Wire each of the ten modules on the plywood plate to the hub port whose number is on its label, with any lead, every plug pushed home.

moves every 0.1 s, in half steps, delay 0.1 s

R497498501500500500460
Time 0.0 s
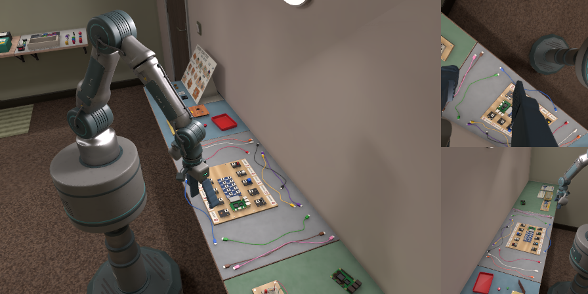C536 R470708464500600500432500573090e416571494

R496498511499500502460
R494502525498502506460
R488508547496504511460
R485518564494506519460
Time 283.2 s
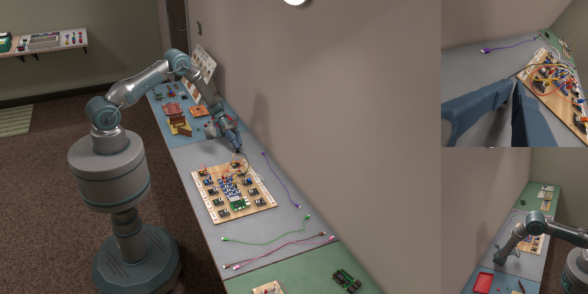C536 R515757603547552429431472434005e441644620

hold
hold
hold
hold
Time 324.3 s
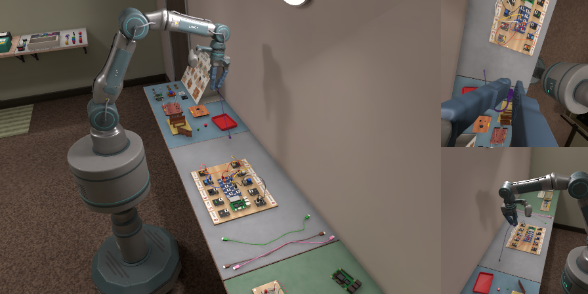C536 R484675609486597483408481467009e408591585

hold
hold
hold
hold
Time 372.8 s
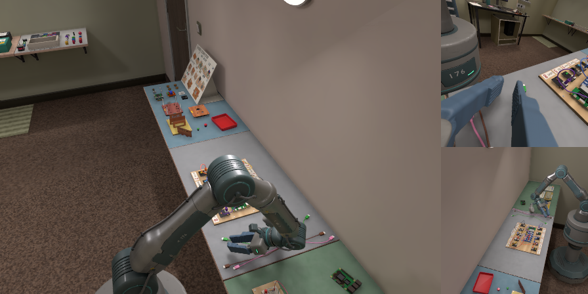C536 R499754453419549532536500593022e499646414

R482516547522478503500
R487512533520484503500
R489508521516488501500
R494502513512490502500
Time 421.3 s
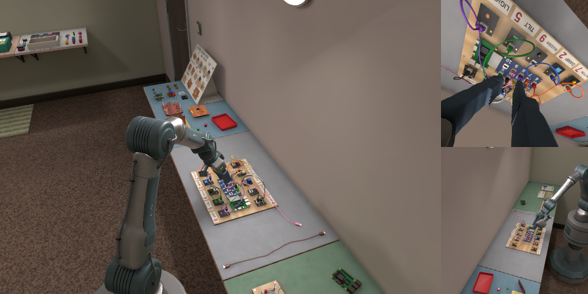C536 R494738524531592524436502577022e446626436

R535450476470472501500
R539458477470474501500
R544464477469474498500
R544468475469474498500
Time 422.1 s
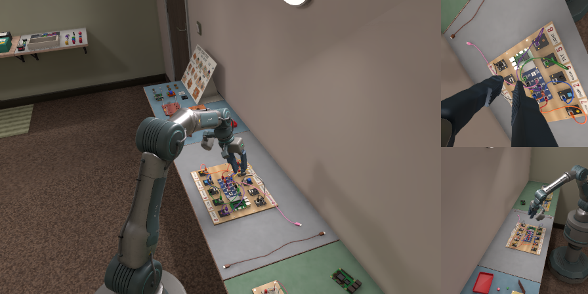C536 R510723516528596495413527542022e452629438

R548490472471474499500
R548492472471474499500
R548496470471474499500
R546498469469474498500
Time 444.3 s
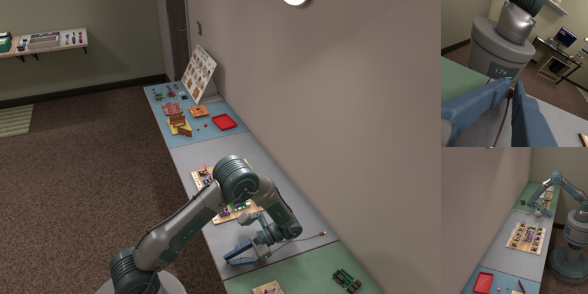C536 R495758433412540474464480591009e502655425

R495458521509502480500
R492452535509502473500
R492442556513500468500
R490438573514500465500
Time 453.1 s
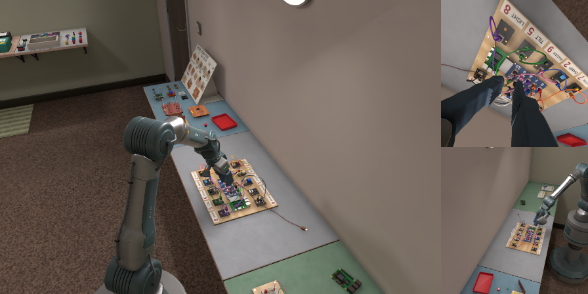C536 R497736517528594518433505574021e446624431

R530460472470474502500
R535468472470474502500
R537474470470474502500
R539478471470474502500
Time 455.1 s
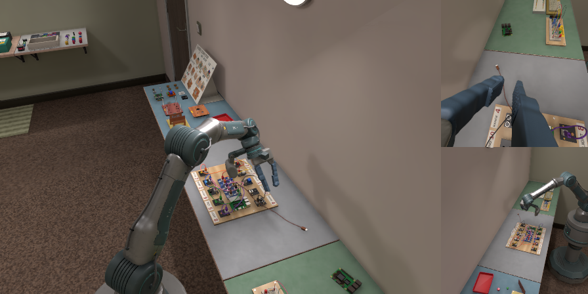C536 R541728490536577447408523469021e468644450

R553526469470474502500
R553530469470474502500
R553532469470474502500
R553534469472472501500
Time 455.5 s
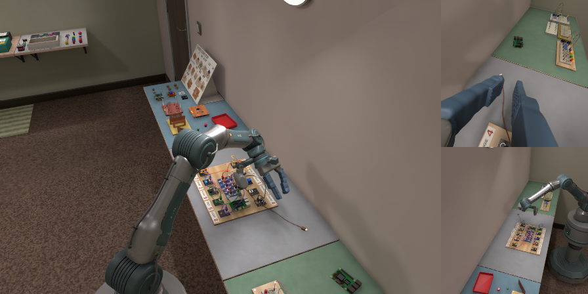C536 R551734484545565439415512449021e473649453

R552538471472472501500
R552544471470474502500
R551550473470474502500
R547552474474476502500
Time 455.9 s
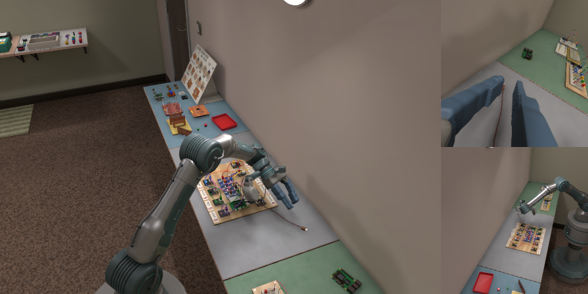C536 R562742478556553437426499433021e478656456

R541552474477478501500
R532548479480482502500
R524544485483484501500
R516532489489488501500
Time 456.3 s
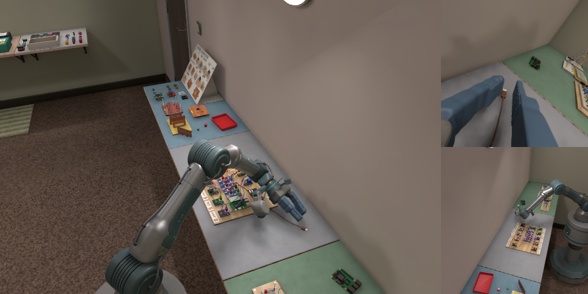C536 R571753474565543437436485424021e483663458

R510522491494492500500
R504508495
R499502496
R499498497500500500500
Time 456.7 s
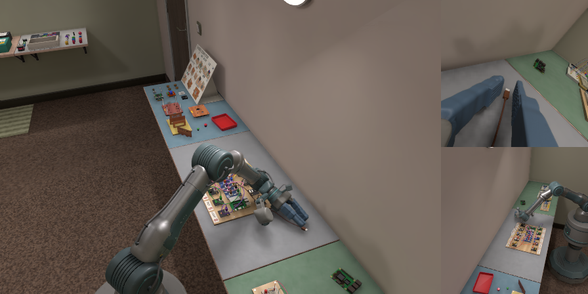C536 R574758472568540439441481421021e485667459

hold
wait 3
R497496501
hold
hold
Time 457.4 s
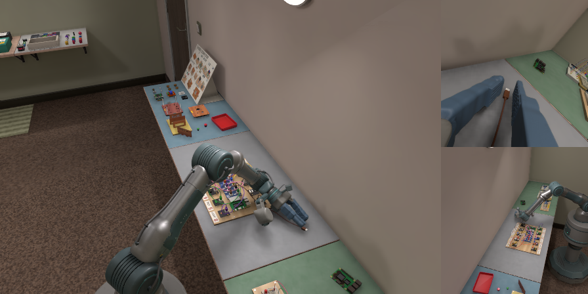C536 R573758473568540439441481422021e485667459

hold
R503508492500498500494
R506518487
R508522488
R506516496
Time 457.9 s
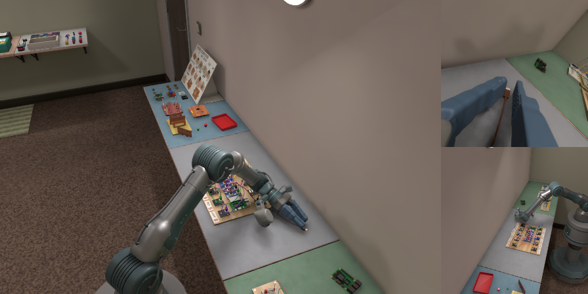C536 R574760472569540439442480421015e486668459

R503508499
R501504498500498500500
R499504497
R499506497
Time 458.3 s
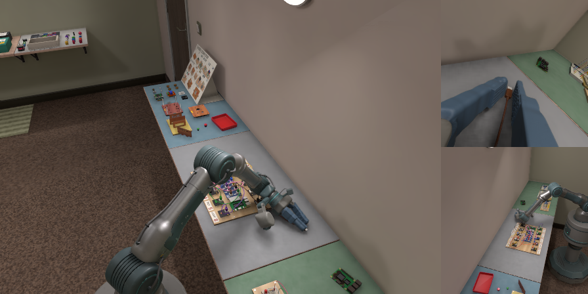C536 R575762471569540440442481421015e487669459

hold
R499506497499500502492
hold
hold
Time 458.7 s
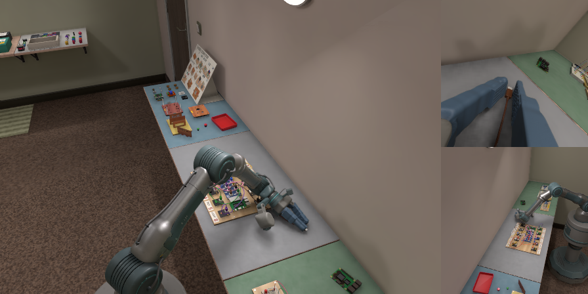C536 R575762471570539440442481420015e487669459

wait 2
R497502495
R497500495
R497496495
R497488497
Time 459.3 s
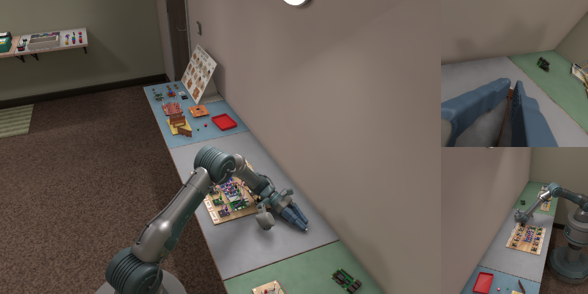C536 R575763471570540440442481420010e487669459

R493474502
R487464506
R490472505
hold
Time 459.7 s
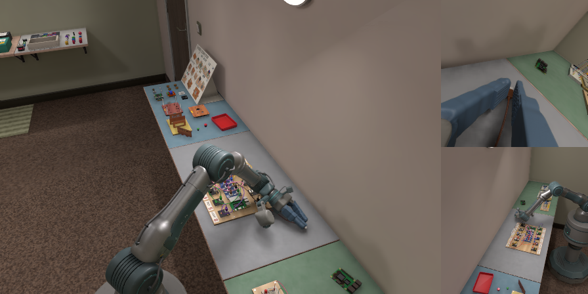C536 R574759472569540440443480421009e486667458

hold
hold
hold
R491484501504504499500
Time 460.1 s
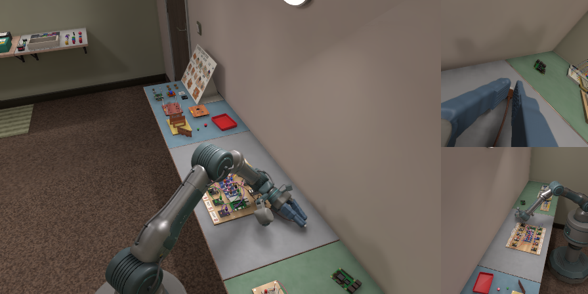C536 R574758472569540440442480421009e485666458

R483470507511510499500
R474456514516516497500
R469452517520520498500
R463448523526522498500
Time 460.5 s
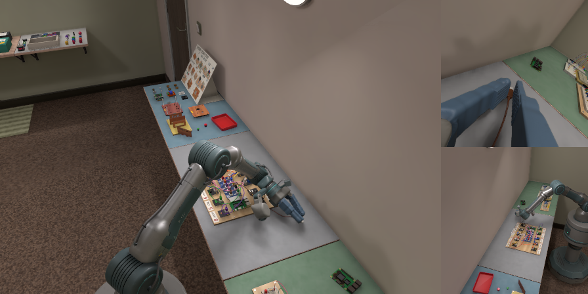C536 R570752474565544438436487424009e483663458

R458448526528524497500
R455450527531526496500
R457456528530528498500
R457458528530528498500
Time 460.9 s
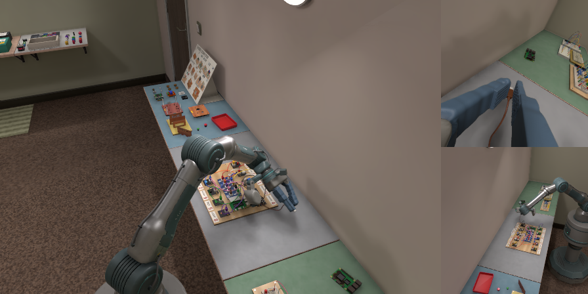C536 R562743480556555438424503435009e478656456

R457462528530528498500
R457466528529528495500
R457468528531528496500
R459472528530526498500
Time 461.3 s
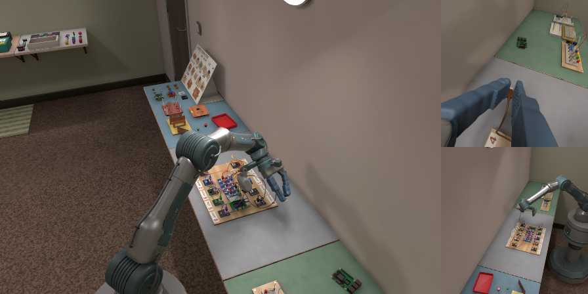C536 R553736486545566441414516452009e475652454

R459472528530526498500
R461476529530526498500
R463478530530528498500
R465480530530528498500
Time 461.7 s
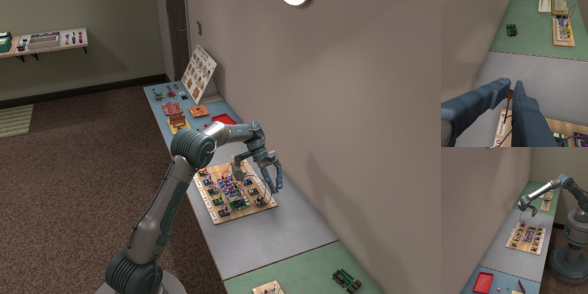C536 R545731492537577448407526473009e472647452

R465482530530528498500
R466484531531526496500
R469486530531526496500
R469490530530526498500
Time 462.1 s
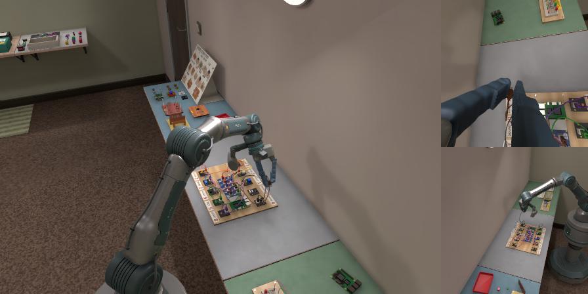C536 R538728498530586459405532498009e469644450

R471492530530526498500
R472494533530526498500
R474496533530526498500
R475498532530528498500
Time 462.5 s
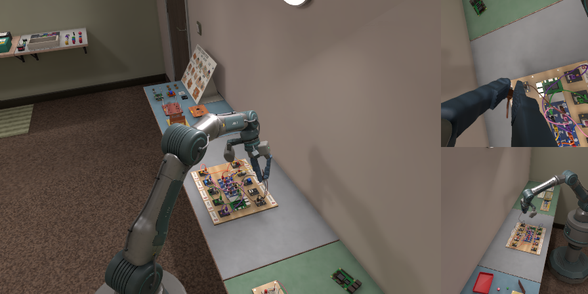C536 R533727505525593473408532522009e466640447

R475502530531528496500
R477504530531526496500
R479508531531526496500
R481512532532526498500
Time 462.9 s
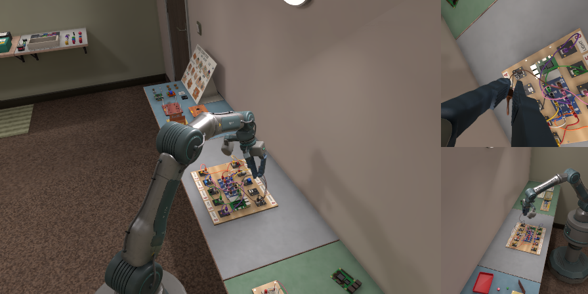C536 R528728512524596488415527545009e464636444

R482518530532526498500
R484524528531526496500
R484528528531526496500
R487538527531526496500
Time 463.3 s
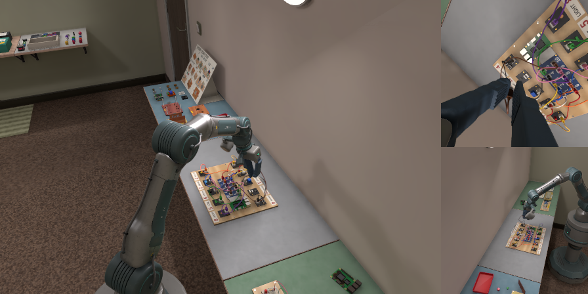C536 R525732518526597504426517565009e461634441

R488546523530526498500
R491556520528524497500
R492558516527522496500
R494560511522518497500
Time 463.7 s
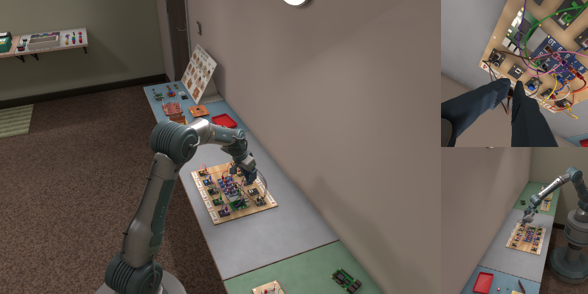C536 R523742523530594518439504579009e460633441

R496552505517512499500
R497540501511508499500
R500526500507506498500
hold
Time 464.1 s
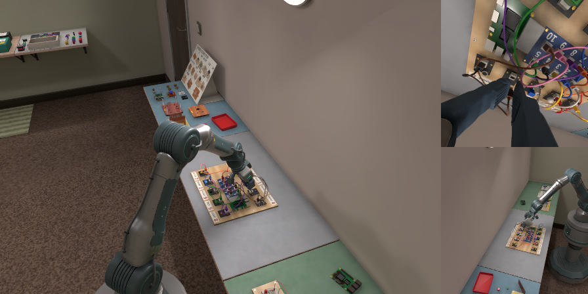C536 R522752525532591525446496584009e462636444

R499502497
hold
hold
hold
R499508497505502497500
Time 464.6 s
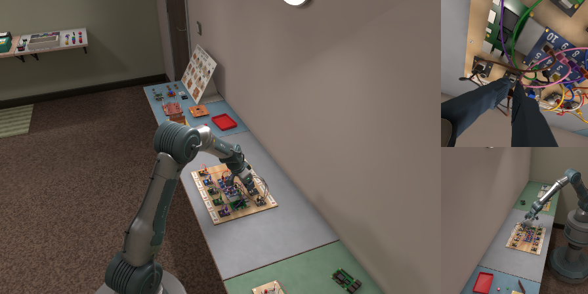C536 R522754525533591525446496584009e462636444

R495518496508502496500
R493522496506502496500
R497516497
R499512497
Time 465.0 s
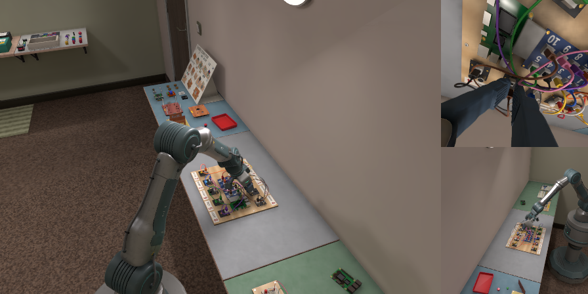C536 R522757525535589528447494585009e462636445

R501508498
R499504497
R499502496
R501504498
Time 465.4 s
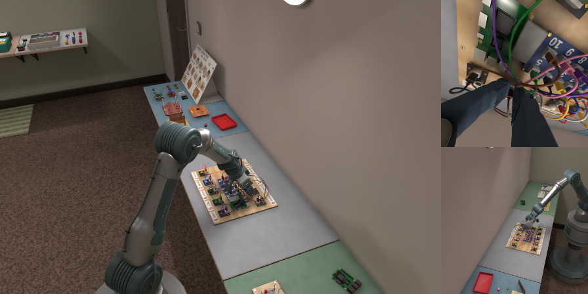C536 R521759525536589528447494585009e462637446

R501504503499500502495
R502508501
R503512499502500501500
R501516496506500502500
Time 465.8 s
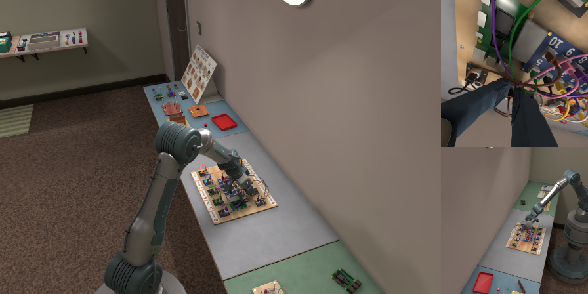C536 R522759525535589528448494585009e463638446

R501520496507500504500
R504524495505500504500
R502524494
R502524494
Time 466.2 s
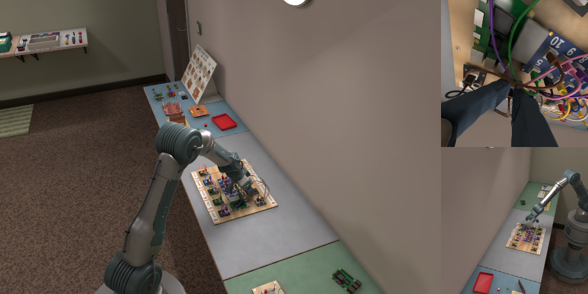C536 R522760525535588533447489584008e463638446

hold
hold
R499510496493500502500
R497500495489500501510
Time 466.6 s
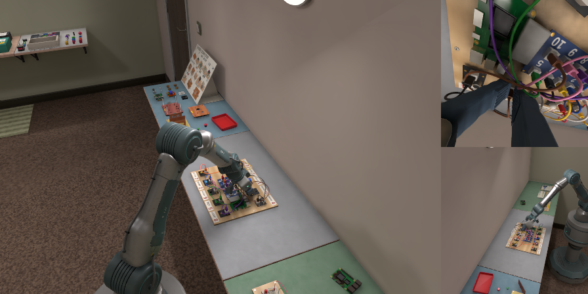C536 R522760525535588533447489584008e464638446

R497498495490500499506
R497496497
hold
R499494497
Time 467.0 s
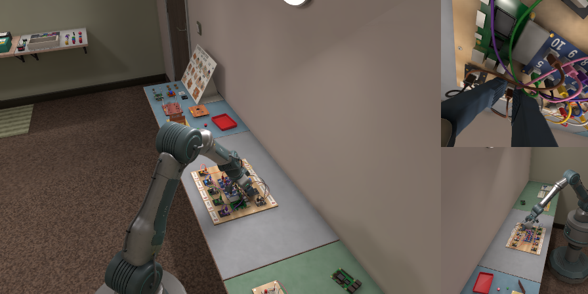C536 R522760525535589528447494585015e463638447

R499494497500500500493
hold
R499496496
hold
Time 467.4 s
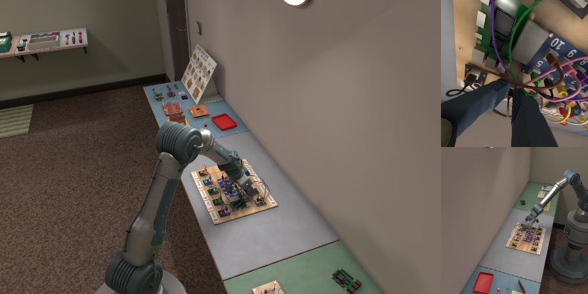C536 R522760525535589528447494585009e463638446

R499496496500502500497
hold
R499496497500500500495
R499500497
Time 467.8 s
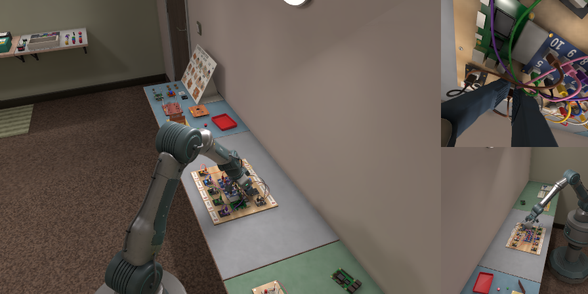C536 R522760525535589528448494585009e463638446

R501502498
R501508498504500501500
R503512499508502503500
R503516497508502503500
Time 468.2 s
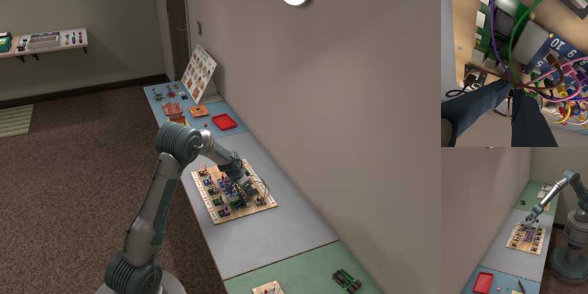C536 R522760525535589530447492584008e463638446

R504518495
R504520495
hold
hold
hold
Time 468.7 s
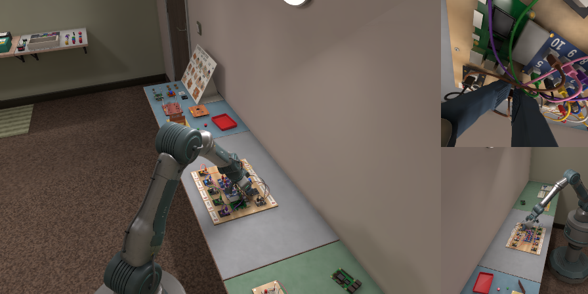C536 R522760525535588533447489584008e463638446

R501508498
R500502500497500503510
R498500499499500504509
R500498500
hold
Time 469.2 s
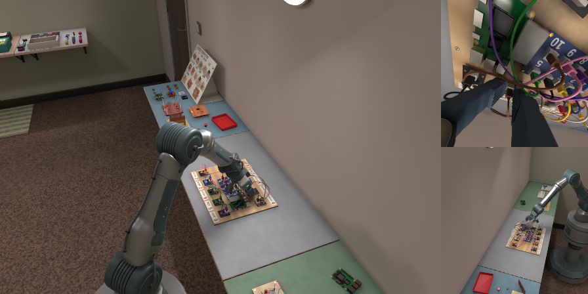C536 R522760525534588532447490584018e463638446

R499496497
R495488496
R491480495
R485464493
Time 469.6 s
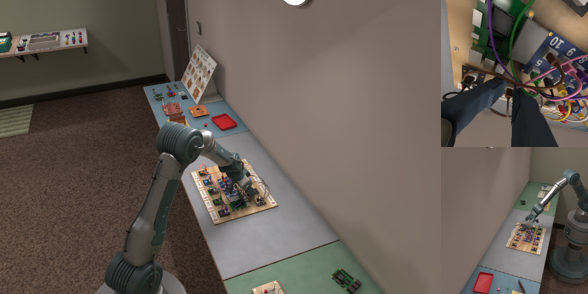C536 R521760525534589532447489584017e463637446

R484448492
R487432494
R495426496
R498432499
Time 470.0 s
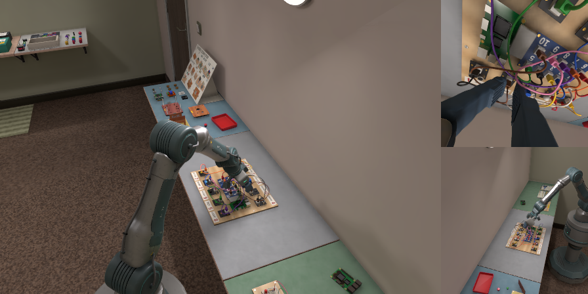C536 R519751524534588532447489584017e459633441

R500446500
R499470497
R501488498
hold
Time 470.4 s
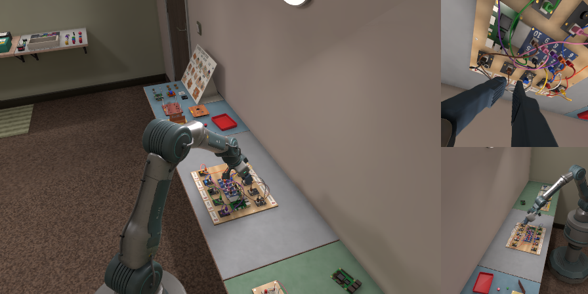C536 R519740524534589532447489584017e457629436

hold
hold
R492490506497502503496
R482484515493504508500
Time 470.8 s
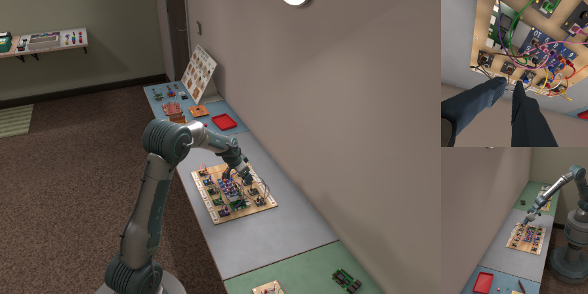C536 R519740524533589532447489584017e457629436

R472474533489508513500
R463468542485510518500
R454464556482510523500
R450470566481510525500
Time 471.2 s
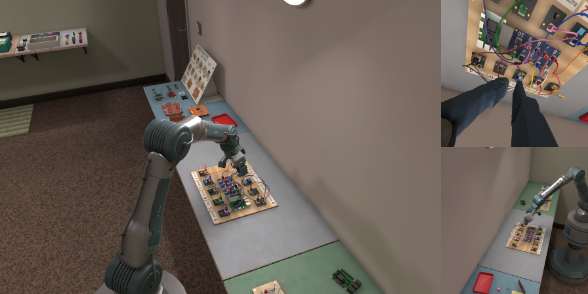C536 R513735531526594523453492588013e456631441

R455488571480512527500
R463510568480512527500
R471536556482510523500
R480554540485508518500
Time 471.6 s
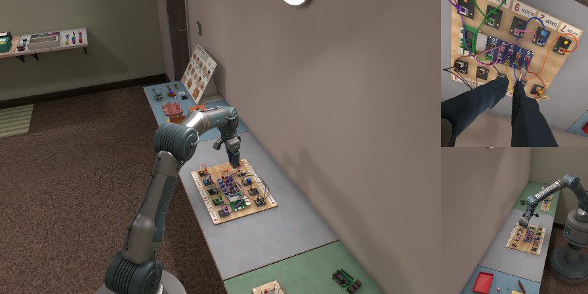C536 R504734545509599507461497592013e459643455

R489558521491506514500
R495552509495504509500
R497538501498502506500
R498524499
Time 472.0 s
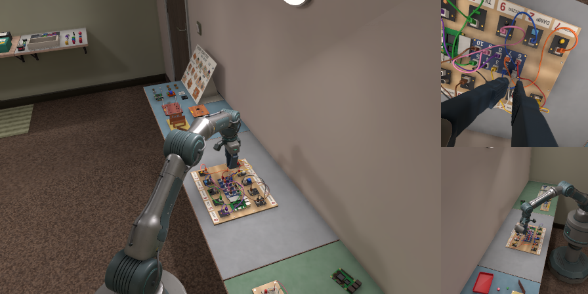C536 R502746550501600500465500594013e463657466

R501510498
hold
hold
hold
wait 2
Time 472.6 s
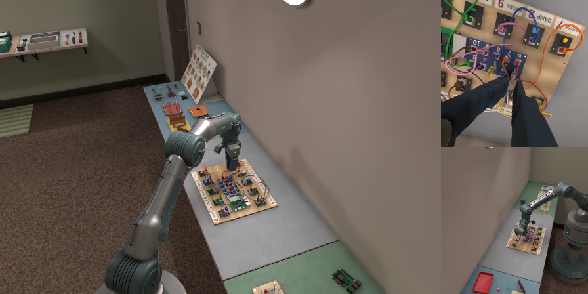C536 R502748550500600500465500594013e464658467

R499496496
hold
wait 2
R499504496500500500496
R499512496
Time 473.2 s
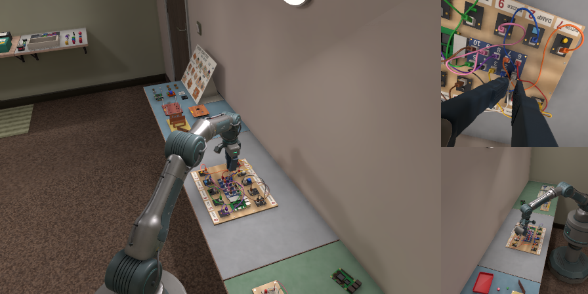C536 R502748550500600500465500594013e464658466

R499518496
R500518494
R500516494
R500512494
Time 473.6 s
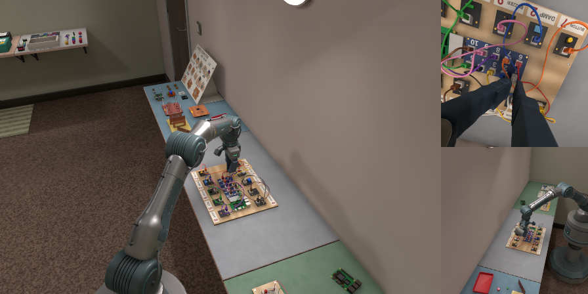C536 R502752550500600500465500594008e464659467

R499510496
R499510496
R499512496
R501514498
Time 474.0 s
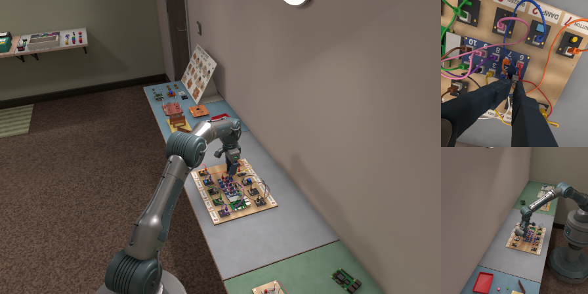C536 R502754549500600500465500594008e464659467

R501518498
R499520496
R500524494
R500530494
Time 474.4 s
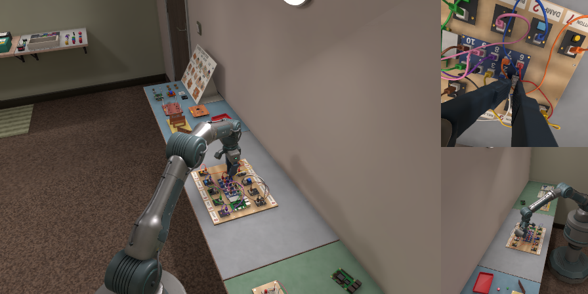C536 R502756550501600501465500594008e464660468

R500532494
R498532493
hold
hold
R497520495
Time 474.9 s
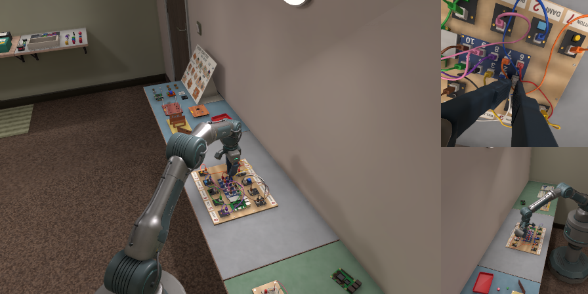C536 R502756550500600501465499594008e465661468

R497508497
R497498497
R496488499
R496478499
